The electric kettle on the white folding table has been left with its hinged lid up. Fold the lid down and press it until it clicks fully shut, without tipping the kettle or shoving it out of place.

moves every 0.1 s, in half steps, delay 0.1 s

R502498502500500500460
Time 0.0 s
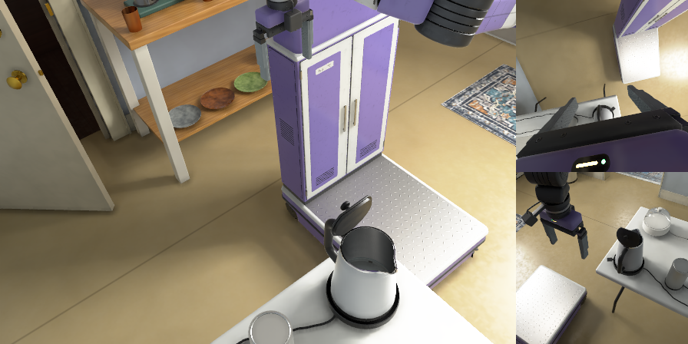C546 R499646470500600500581500558110e572598431

R504502496500500500460
R505510484500500500460
R508524465500500500463
R512538445
R517550429
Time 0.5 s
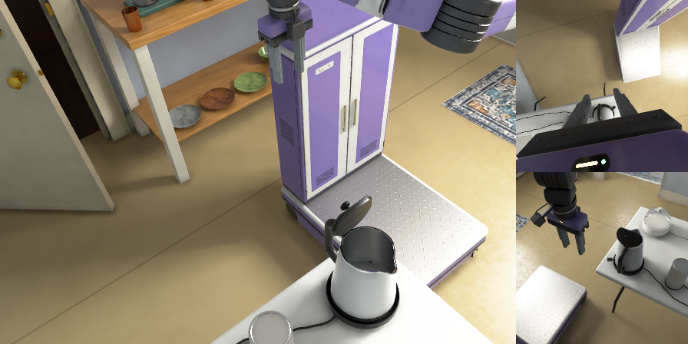C546 R500650465500600500581500558050e574600428

R521558420
R521560416
R522558414
R525558416
R526558416
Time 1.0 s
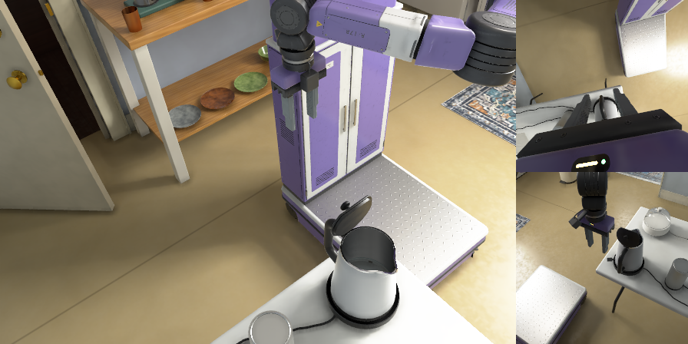C546 R506669439500600500581500558050e587612415

R531558418
R533558418
R535554424
R535548430
R530536446
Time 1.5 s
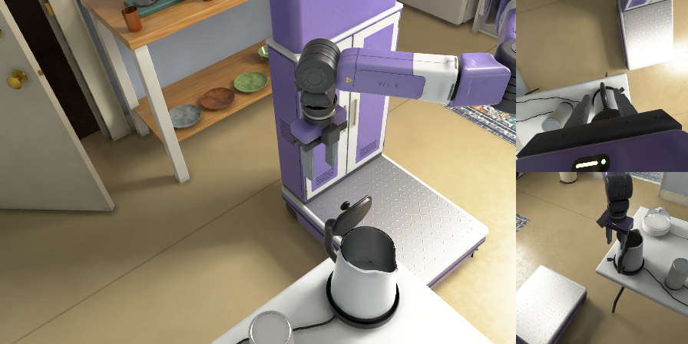C546 R515685417500600501581500558050e600621408

R524522466
R513510485
R506502496498498500500
hold
hold
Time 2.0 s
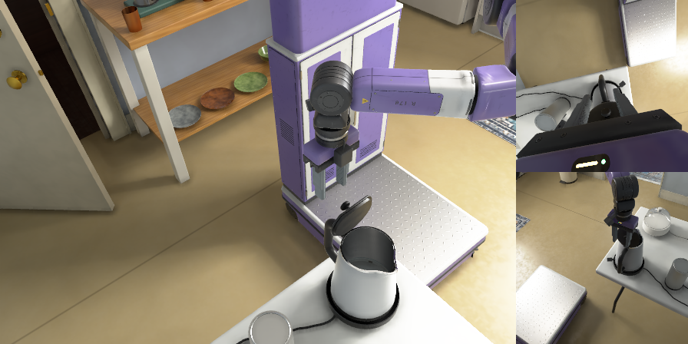C546 R518688412500600500581500559050e603623406

hold
hold
R500494504
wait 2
R502496500
R509496491
R517496479
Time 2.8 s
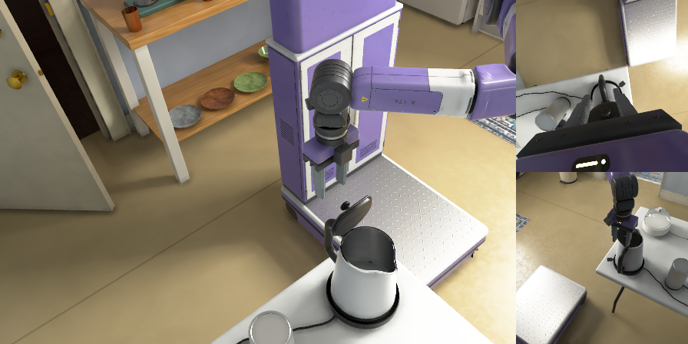C546 R518688412500600500581500559050e603623406

R526494466
R531494456
R535498452
R537504449502502500500
R539514449
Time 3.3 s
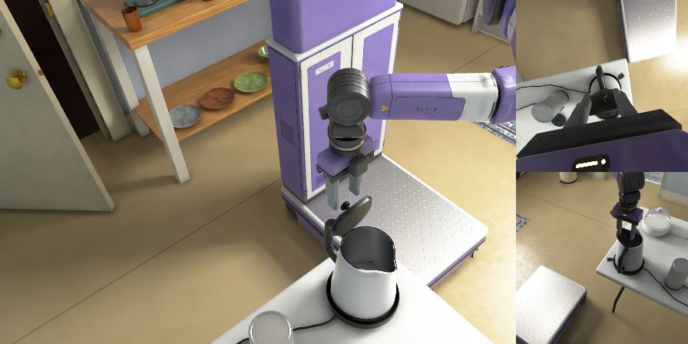C546 R526688401500600500581500559050e612623404

R541524449500500500500e538524491
R539536451
R533546456
R528552464
R520556473
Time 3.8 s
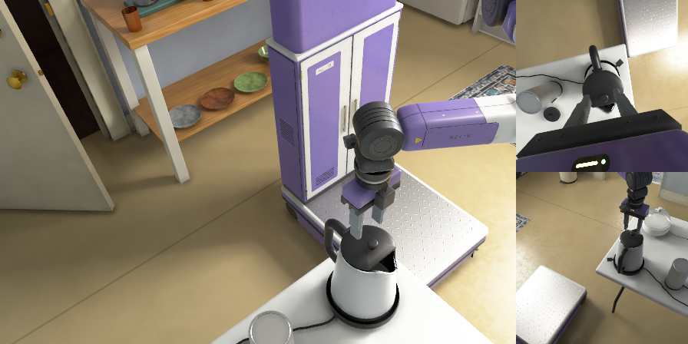C546 R536698387500600501581499558050e621631402

R513548483
R508538493
R504528498
R502524500
R500524502
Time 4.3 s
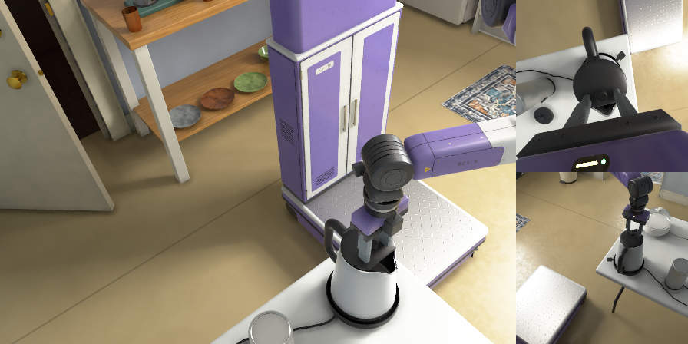C546 R539709384500600501581500558049e622636402

R500526502
R502528502
hold
hold
R502516502
R502498502
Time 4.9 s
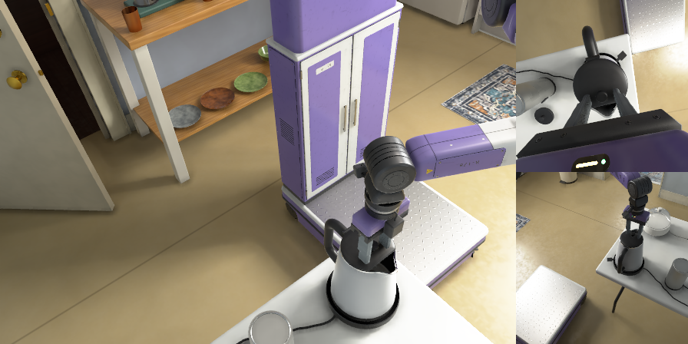C546 R539709384499600501581501558049e622636402

R502466502
R500426502498500498540
R500400502498500500540
R500394502500500500540
R502400502500500500540
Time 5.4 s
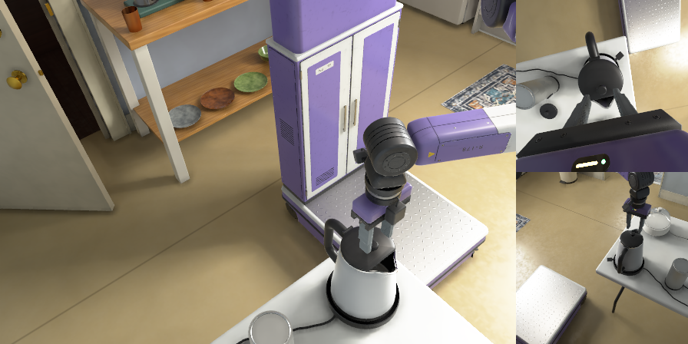C546 R539694384500600500581500558066e622625402

R500410502500500500533
R500434502
R500460502
R502482500
R502492502
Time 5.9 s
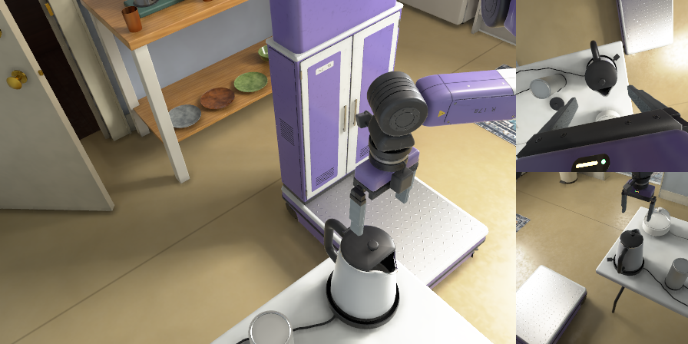C546 R539676384499600500581500558110e622617403

hold
R500498502
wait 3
R500500502
hold
hold
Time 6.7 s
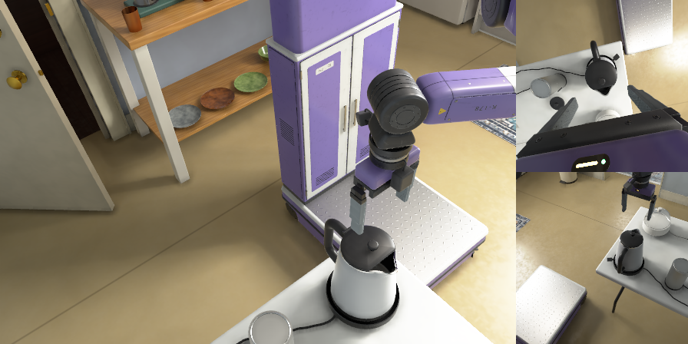C546 R539676384500600500581500558110e622617403

hold
hold
hold
hold
hold
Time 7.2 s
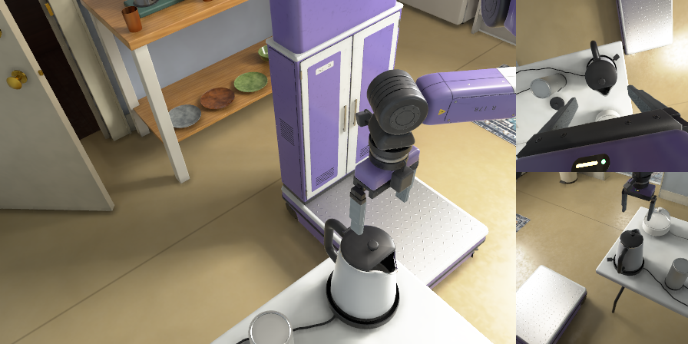C546 R539676384500600500581500558110e622617403

hold
hold
hold
hold
hold
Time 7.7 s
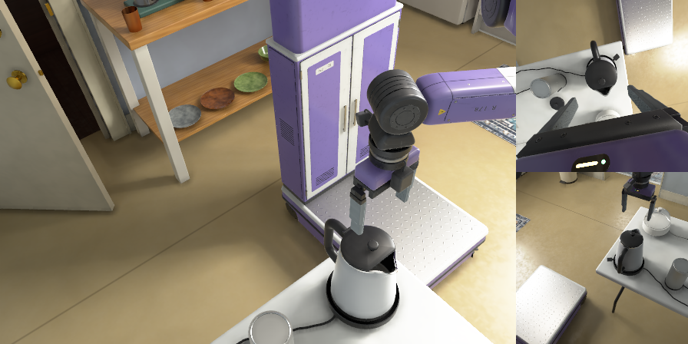C546 R539676384500600500581500558110e622617403

done
